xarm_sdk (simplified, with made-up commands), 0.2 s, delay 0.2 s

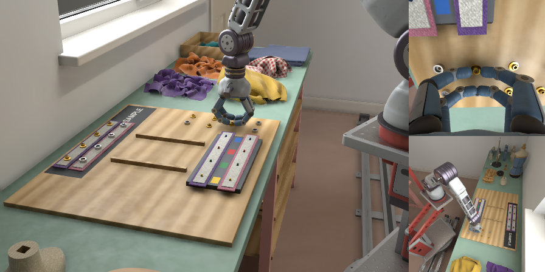R 305 -524 24, 0 0 -100, 48 -88 0, 12, tips 19 -15 130, 18 13 130, -18 7 128, -18 -8 128. Base. Camera 1322 362 581, -65 -64 -41, -71 71 0
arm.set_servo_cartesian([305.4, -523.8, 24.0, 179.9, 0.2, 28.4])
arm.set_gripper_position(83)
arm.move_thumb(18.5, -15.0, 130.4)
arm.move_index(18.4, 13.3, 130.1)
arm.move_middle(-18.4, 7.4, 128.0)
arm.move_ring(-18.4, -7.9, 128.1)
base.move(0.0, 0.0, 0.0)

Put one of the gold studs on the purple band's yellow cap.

arm.set_servo_cartesian([353.8, -496.2, 48.0, 179.9, 0.2, 28.4])
arm.set_gripper_position(0)
arm.move_thumb(18.5, -9.6, 128.7)
arm.move_index(18.4, 5.5, 127.6)
arm.move_middle(-18.4, 4.3, 127.0)
arm.move_ring(-18.4, -5.5, 128.0)
base.move(-0.1, 0.0, 0.0)
